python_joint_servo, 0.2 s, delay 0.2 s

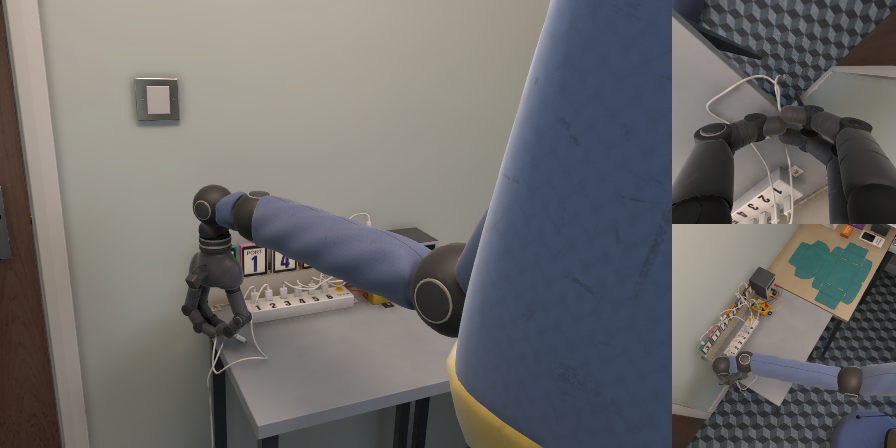R joints 32 -1 1 62 -22 -94 1, 918 -199 34, 0 0 -100, 94 35 0, 0, tips 0 -8 159, 15 5 160, -15 4 160. Torso joints 936. Base. Camera 48 349 602, 67 -67 -31, -70 -72 4
arm.servo_j([0.560, -0.013, 0.019, 1.077, -0.385, -1.638, 0.021])
arm.gripper.move(0.000)
arm.move_thumb(0.000, -0.008, 0.159)
arm.move_index(0.015, 0.005, 0.160)
arm.move_middle(-0.015, 0.004, 0.160)
torso.move(0.936)
base.move(0.000, 0.000, 0.000)

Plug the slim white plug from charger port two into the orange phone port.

arm.servo_j([0.545, -0.032, 0.046, 1.159, -0.399, -1.709, 0.009])
arm.move_thumb(0.000, -0.002, 0.155)
arm.move_index(0.015, 0.001, 0.157)
arm.move_middle(-0.015, -0.001, 0.157)
